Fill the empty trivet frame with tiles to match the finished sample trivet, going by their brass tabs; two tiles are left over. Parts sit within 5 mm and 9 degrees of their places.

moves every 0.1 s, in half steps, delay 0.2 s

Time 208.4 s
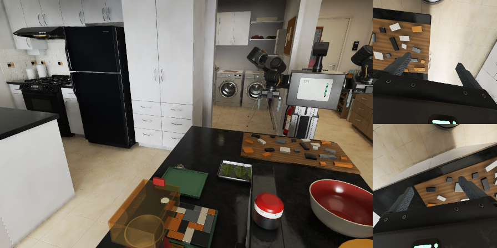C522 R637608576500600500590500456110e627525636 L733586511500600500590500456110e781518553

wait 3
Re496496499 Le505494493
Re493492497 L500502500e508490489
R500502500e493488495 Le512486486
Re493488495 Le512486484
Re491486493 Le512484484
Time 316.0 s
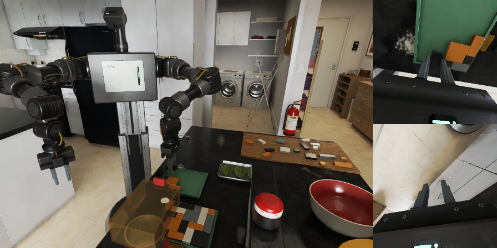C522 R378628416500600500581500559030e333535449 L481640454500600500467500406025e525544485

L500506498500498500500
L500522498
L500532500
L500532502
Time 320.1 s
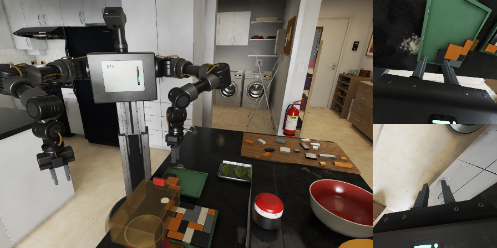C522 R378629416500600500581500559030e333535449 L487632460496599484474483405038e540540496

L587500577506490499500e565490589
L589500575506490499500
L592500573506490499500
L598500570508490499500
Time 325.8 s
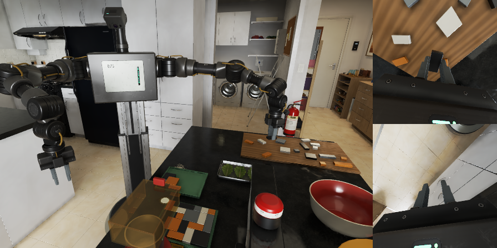C522 R378628416500600500581500559030e333535449 L617629508500600500518500402025e567540540

L399498439498476500500
L399498439498476502500
L400498441500476502500e496494485
L400498441500476502500e494494473
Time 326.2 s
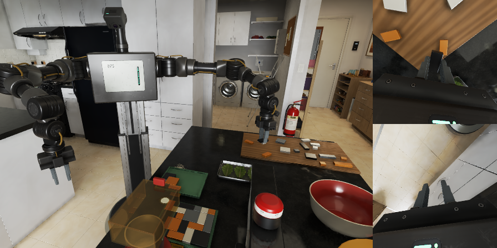C522 R378628416500600500581500559030e333535449 L600628498501600500531500405025e568538546

L397500439500476502500e492496463
L397500439500476502500
L397500439500476500500
L402500441500476500500
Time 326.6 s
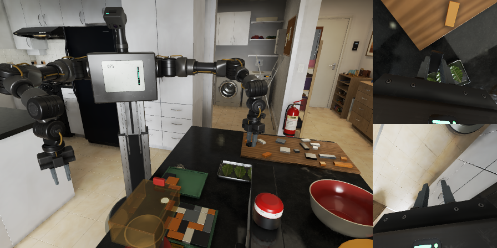C522 R378628416500600500581500559030e333535449 L577628485500600500549500413025e567537539

L400500441500474502500
Re500502500 L398500441500474502500e473494433
Re500502500 L400498441500476500500e468486428
L402498441500476500500e466490424
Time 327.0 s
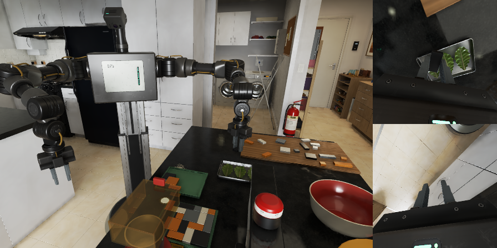C522 R378628416500600500581500559030e333536449 L557628473500600500563500423025e562538527

L400500441500476502500e458498426
L400500441498476502500
L402500441500476500500e447490421
L400502441500476500500e439492421
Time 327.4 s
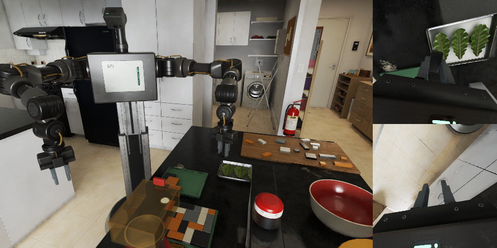C522 R378628416500600500581500559030e333536449 L539628462500600500574500433025e556536515

L400508441500476500500
L402516443500476500500
L404520440498476500500
L406524444498476500500
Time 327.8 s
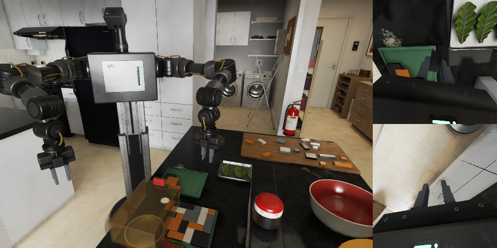C522 R378628416500600500581500559030e333536449 L519629450500600500584500446025e544536500

L418526452500478500500
L433530462500482500500
L458532476498486500500
L480530489498492500500
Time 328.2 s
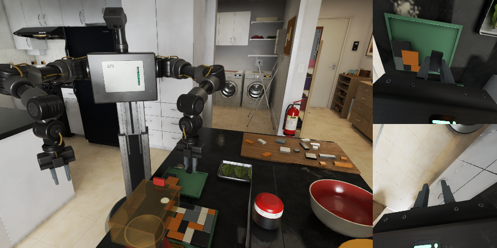C522 R378628416500600500581500559030e333536449 L500634439500600501592500461025e529542487

L498520498500496500500
hold
hold
hold
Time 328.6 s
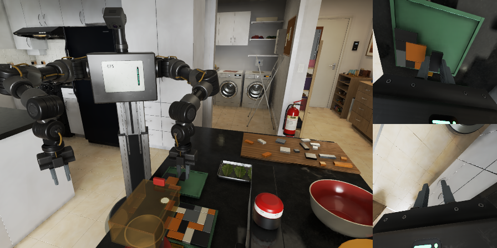C522 R378628416500600500581500559030e333536449 L495640436500600500595500467025e523546483

hold
L498514498
L500528498
L500534500498498500500e493516497
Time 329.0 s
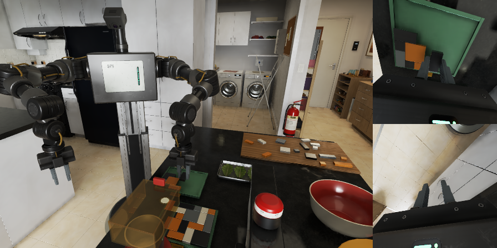C522 R378628416500600500581500559030e333536449 L495640436500600500595500468025e523547483

L500528500498498500500
L500522500
L498516500
L497510496
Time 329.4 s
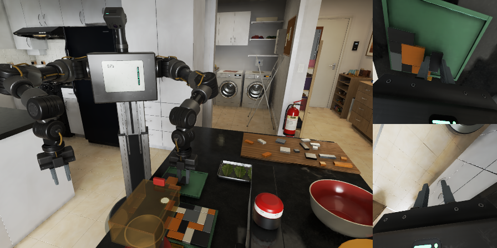C522 R378628416500600500581500559030e333536449 L495645435500600500595500468025e522549483

L497504494
L499502494
hold
L500500498
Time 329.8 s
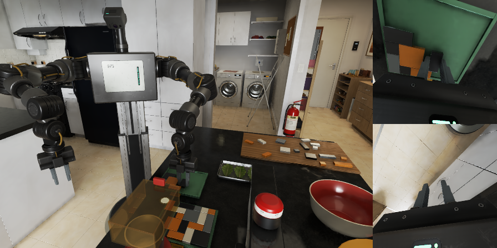C522 R378628416500600500581500559030e333536449 L494648435500600500595500468025e520551482

L500500500500500500510
L500502500500500500505
hold
hold
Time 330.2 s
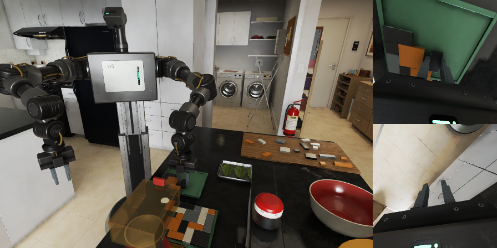C522 R378628416500600500581500559030e333536449 L494648435500600500595500468035e520551482

L500498502500500502500
L500492502502500510500
L500488500505500519500
L500486500508500527500
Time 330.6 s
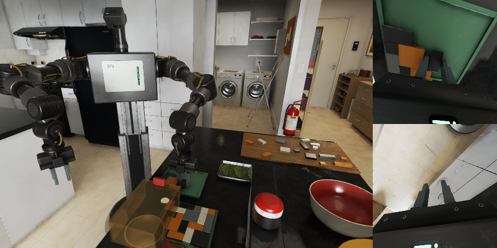C522 R378628416500600500581500559030e333536449 L494648435499600500595501468030e520551482

L500490500510500527500
L498494502507500519500
L492498503
L485498504
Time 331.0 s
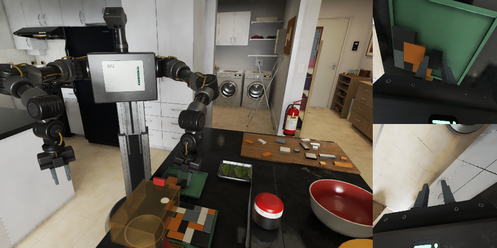C522 R378628416500600500581500559030e333536449 L494646435482598506593519469030e523552484

L479500505
L481500505
L487500506
L492500503
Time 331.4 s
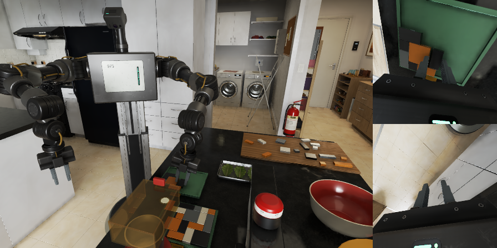C522 R378628416500600500581500559030e333536449 L491646436481598506593521469030e523552484

hold
hold
hold
L502500500
L506498499
